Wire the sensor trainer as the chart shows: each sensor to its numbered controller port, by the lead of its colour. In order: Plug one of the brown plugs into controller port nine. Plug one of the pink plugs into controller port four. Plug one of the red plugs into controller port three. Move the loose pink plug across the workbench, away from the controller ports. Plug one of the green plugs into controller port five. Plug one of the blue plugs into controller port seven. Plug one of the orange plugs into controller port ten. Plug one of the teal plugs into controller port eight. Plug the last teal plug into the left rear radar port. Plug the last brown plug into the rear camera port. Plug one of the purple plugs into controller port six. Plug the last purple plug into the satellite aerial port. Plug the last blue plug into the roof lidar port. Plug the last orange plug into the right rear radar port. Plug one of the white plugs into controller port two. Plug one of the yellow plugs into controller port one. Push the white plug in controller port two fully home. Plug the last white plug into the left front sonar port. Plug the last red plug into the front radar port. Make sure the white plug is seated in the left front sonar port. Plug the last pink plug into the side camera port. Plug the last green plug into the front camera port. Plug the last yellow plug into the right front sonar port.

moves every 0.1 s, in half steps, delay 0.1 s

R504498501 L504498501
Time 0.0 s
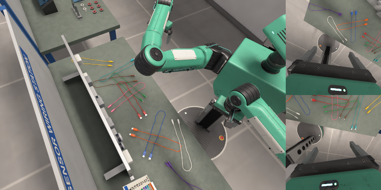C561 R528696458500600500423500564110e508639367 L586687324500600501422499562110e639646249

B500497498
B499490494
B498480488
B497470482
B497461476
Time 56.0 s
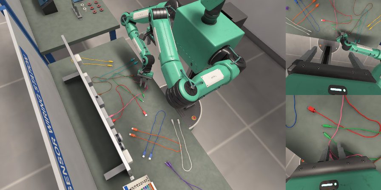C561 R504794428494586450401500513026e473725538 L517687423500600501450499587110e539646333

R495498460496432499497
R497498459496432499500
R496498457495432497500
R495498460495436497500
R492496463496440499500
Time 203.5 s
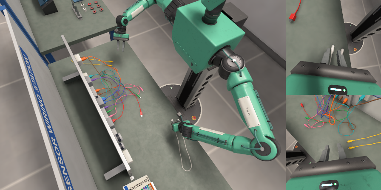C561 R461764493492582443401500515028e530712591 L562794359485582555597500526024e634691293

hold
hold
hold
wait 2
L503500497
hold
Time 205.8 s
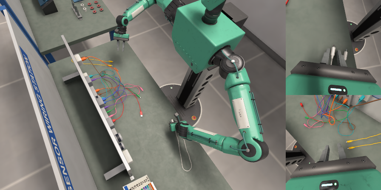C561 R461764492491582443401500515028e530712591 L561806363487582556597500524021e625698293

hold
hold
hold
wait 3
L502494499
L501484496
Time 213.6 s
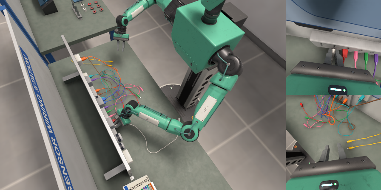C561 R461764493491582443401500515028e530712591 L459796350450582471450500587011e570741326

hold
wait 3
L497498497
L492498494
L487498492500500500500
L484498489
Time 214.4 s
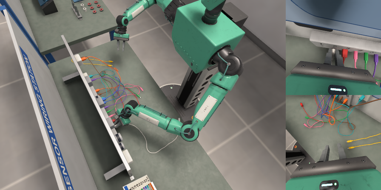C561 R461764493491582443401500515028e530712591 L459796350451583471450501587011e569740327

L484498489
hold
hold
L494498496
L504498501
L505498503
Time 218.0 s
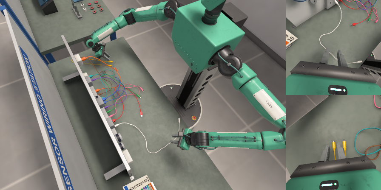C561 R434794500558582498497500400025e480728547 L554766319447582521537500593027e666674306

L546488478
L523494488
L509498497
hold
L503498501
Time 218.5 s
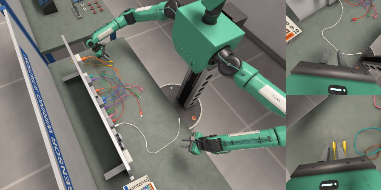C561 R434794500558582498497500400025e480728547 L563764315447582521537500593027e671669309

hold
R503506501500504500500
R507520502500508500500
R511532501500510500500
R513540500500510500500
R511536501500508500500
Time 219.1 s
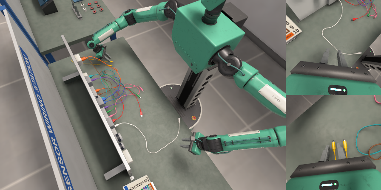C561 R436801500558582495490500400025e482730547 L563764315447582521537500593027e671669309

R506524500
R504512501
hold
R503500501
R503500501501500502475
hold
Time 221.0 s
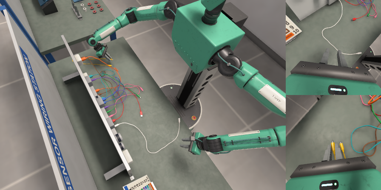C561 R439789494554582483469501405011e485727555 L563764315447582521537500593027e671669309

R556418433498566501500e537466568
R560416427497572499500e537458568
R561418423497574497500e535456560
R561430418497572499500e529460549
R564444413497568499500e520468534
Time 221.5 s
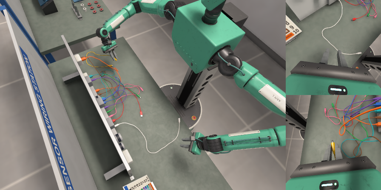C561 R456767471528583452414500449011e495716572 L563764315447582521537500593027e671669309

R566462406497566499500e513494513
R563476399497564499500
R566488394497560499500
R565494392500558500500
R564498390500560500500e502624406
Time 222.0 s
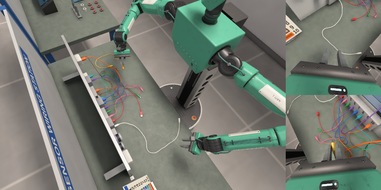C561 R474763443497583444400500505011e496727566 L563764315447582521537500593027e671669309

R565498392500560500500e513642375
R565498392500560500500
R563496392500562500500
R557500392500558500500
R549504393501554502500
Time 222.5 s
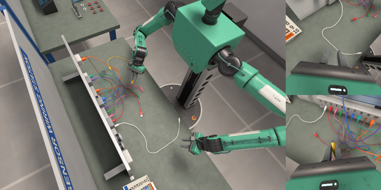C561 R489763415470582452415501553011e502761524 L563764314447582521537500593027e671669309

R532516394501544502500
R515526394500536500500
R497540396498526501500
R482548396498518501500
R474552397500514500500
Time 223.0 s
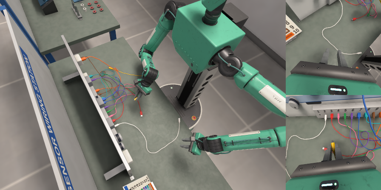C561 R491772385456582464437500577011e512769488 L563764314447582521537500593027e671669309

R473554395500514500500
R471554396498514501500e511480412
R471552400498512501500e506474416
R465550415498510501500
R458546432498506501500
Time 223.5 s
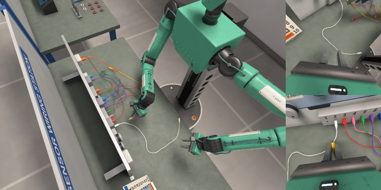C561 R482788355451582471448499585011e515763463 L563764314447582521537500593027e671669309

R453540448
R450534464499502498500
R456524477
R463514485
R474506492
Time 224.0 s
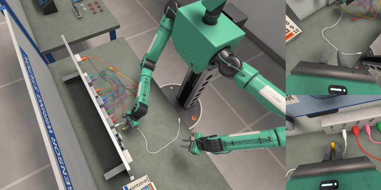C561 R472794346451582471449500586011e513758454 L563764314447582521537500593027e671669309

R484500497
R492500501
hold
hold
R501498504
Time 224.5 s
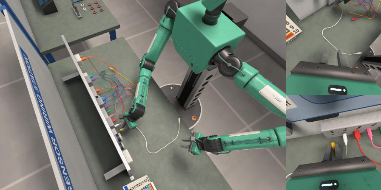C561 R469795345451582471449500586011e513757453 L563764314447582521537500593027e671669309

hold
hold
hold
hold
hold
R499498503
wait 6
R492496501
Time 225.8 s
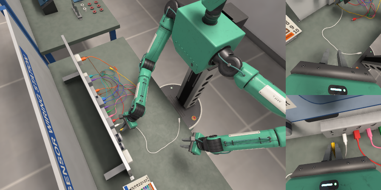C561 R469795346451582471449500586011e512757453 L563764314447582521537500593027e671669309

R482496497
R479498494
R480498492
R483496493
R488496496
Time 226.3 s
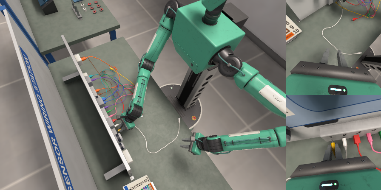C561 R464795344451582471449500586012e511754450 L563764314447582521537500593027e671669309

R492498496
hold
R496498499
hold
hold
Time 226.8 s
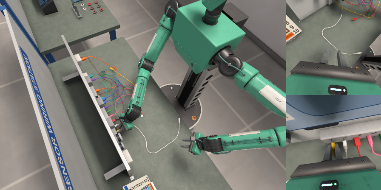C561 R463795343451583472449500586011e510754450 L563764314447582521537500593027e671669309

R491498497
R485498492
R480498490
R479498488
R485498492
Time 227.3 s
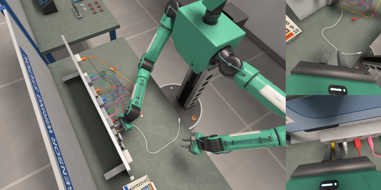C561 R462795343452583472450500586012e510752448 L563764315447582521537500593027e671669309

R483498493
hold
hold
R493498498496498506500
R501498504e496506512
R503498503
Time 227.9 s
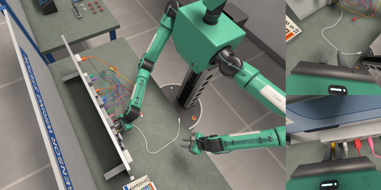C561 R462795343451582471449500586011e509753449 L563764314447582522537500593027e671669308

hold
hold
hold
hold
hold
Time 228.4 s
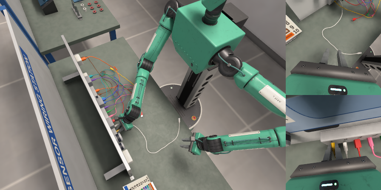C561 R462795343451582471449500586011e509753450 L563764314447582521537500593027e671669309

hold
R503496503
hold
hold
hold
R501496502500500500512
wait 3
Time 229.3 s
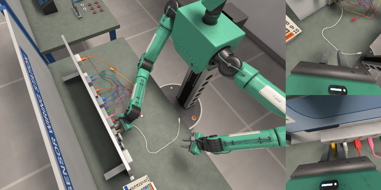C561 R462794343451582471449500586023e509753450 L563764314447582521537500593027e671669309

R501498502
R506490504
R509482509
R513474521
R511470532499502503500
R501476542496502506500
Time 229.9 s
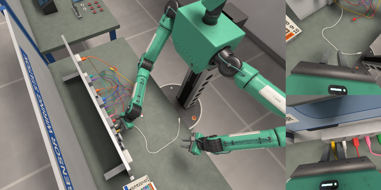C561 R465790346450581471449500586023e509755453 L563764314447582522537500593027e671669309

R494486546494502508500
R492494539496502508500
R494498525
R496498514499500503500
hold
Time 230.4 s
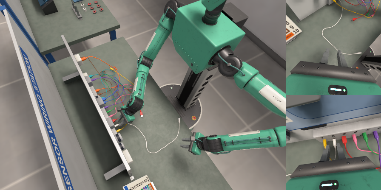C561 R463788354446578469450500587023e509760462 L563764314447582521537500593027e671669309

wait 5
R499498503
hold
hold
R501498502
hold
hold
R501498502
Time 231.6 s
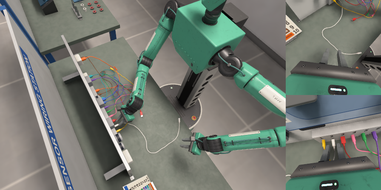C561 R463788354445578469450500587023e509760462 L563764314447582521537500593027e671669309

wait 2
R496504501
R491512497
R487520494
R485524492
R485520494
R488514496
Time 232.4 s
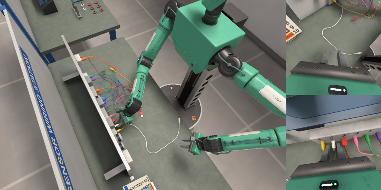C561 R460793352445578469450500587023e508759460 L563764314447582521537500593027e671669309

hold
hold
hold
R501498502500500500476
hold
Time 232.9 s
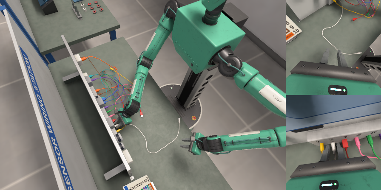C561 R458795352445578469450500587023e508758460 L563764314447582521537500593027e671669309

R501498502
hold
hold
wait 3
R501496502504500492500
R501496502506500487500
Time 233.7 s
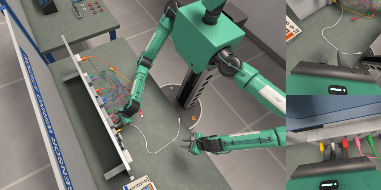C561 R458795352446578469450500587012e508758459 L563764314447582521537500593027e671669309

R496496499504500492500
R492498496
R488498496500500500500
R483498493
R480498490
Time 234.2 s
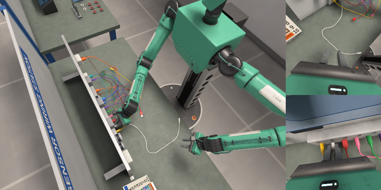C561 R458794352451583472450500587011e507756456 L563764315447582521537500593027e671669309

R480498490
Re488492496
hold
hold
hold
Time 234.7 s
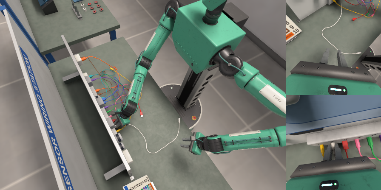C561 R457794351452583473451499587011e506755456 L563764315447582521537500593027e671670309

R493498498
R501498502
R503496503
hold
hold
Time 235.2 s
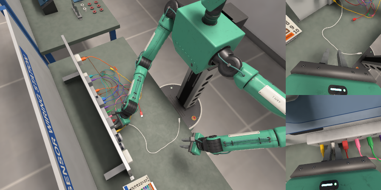C561 R457794351451582472450500587011e506756457 L563764314447582522537500593027e671669309

hold
hold
R501496502 L502504512500506500500
R498496501498500501512 L506512523498516501500
L510522541498528501500
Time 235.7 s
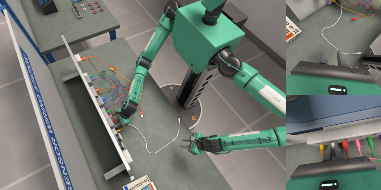C561 R457794351450582472450500587011e506756457 L563765316448582523540500591027e670670308

L513534557500540500497
R506492504 L516544573500554500500
R514484510 L520550584500562500500
R528472522 L522554590500566500500
R543460534 L520554590500566500500
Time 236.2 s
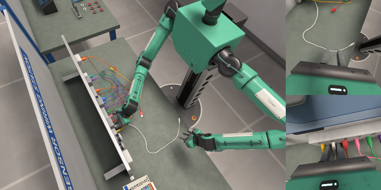C561 R460791353450582471450500587023e507758459 L568778336466582547582500558024e662679303

R554452554500498500500 L522554590497566499500
R558448571502498499503 L521554588497564499500
R553446588502496499500e501524567 L518546578500556500500e439558480
R544444599500494500500e494520576 L515538563500546500500
R536444606500494500500e493518580 L511526545498534501500
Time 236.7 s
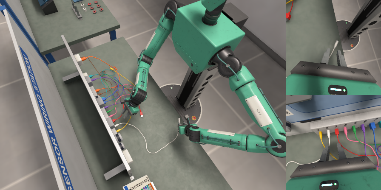C561 R475777373451582469447500585026e509765476 L573792357496582557600500506024e647695298

R530444610500494500500e492514578 L508514531500522500500
R527448611502492499500e492508583 L505504515
R519454614502490499500e490502590
R505466616500486500500e485496606
R494480620500480500500e483486626
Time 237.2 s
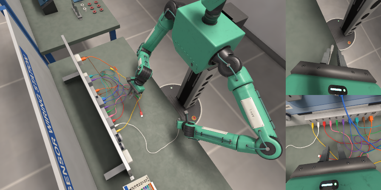C561 R481765400454582465440500580026e506767502 L574794361502582558600500496024e644698297

R482490622502474499500 L499498503
R474498625502472499500
R468502627500470500500
R468502627500470500500
R470500626500470500500
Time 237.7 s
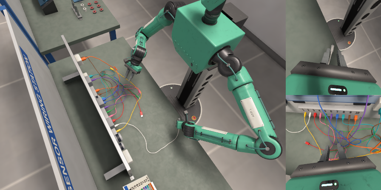C561 R475763433464582455422500562026e505752547 L574794361502582558600500496024e644698297

R472500623500470500500
R473500614500472500500
R474502606500474500500
R479500587498478501500
R484498565498484501500
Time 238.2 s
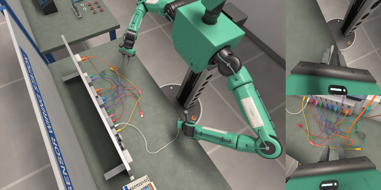C561 R467764466479582447407500538026e506707583 L574794362502582558600500496024e644698297

R487498551500488500500e465342514
R490500546500488500500e447324492
R491500547500488500500e453334472
R491498547500488500500e468368468
R491496549500488500500e482398470
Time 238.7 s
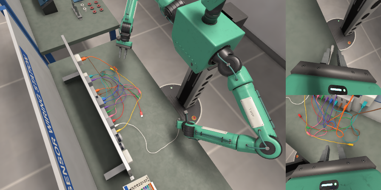C561 R464764477485582445404501527026e496664581 L574794361502582558600500496024e644698297

R491498549501488502500e493428479
R489500548501488502500e513470502
R489500544500490500500e528502520
R494500538500490500500e529512524
R498498526500492500500
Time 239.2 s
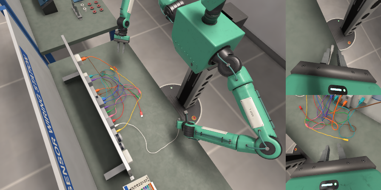C561 R461764490490582443402500518026e499656581 L574794361502582558600500496024e644698297

R499498511
hold
hold
hold
hold
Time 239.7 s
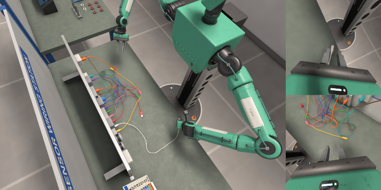C561 R461764492491582443401500515026e500656582 L574794362502582558600500496024e644698297

hold
R504498501
hold
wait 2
L501508504500502500500
L501518508
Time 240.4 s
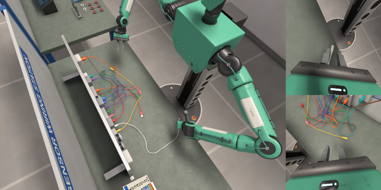C561 R461764492491582443401500515026e500656582 L574795362502582558600500496024e643699297

L498528513500504500500
L499536517
L499536515498502501500
L501530510498502501500
L503520508
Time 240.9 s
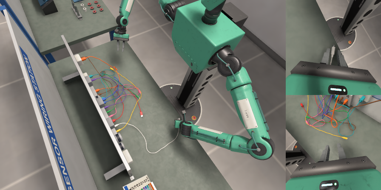C561 R461764492491582443401500515026e500656582 L574804365504582557600500493024e638705297

L501514504
hold
hold
L503498501500500500476
hold
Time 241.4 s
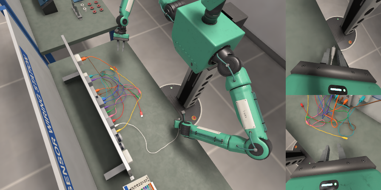C561 R461764492491582443401500515026e500656582 L574806366504582557600500493012e637706298

hold
hold
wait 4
L501492497
L501482496
L495470491500496500500
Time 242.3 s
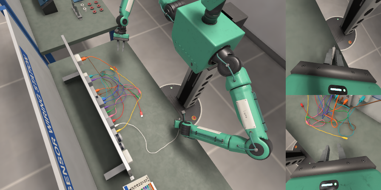C561 R461764492491582443401500515026e500656582 L573803365504582557600500493012e638705298

L489462485500490500500
L474458479500478500500
L457460472502464499500
L440466465503448501500
L427474463501438502500
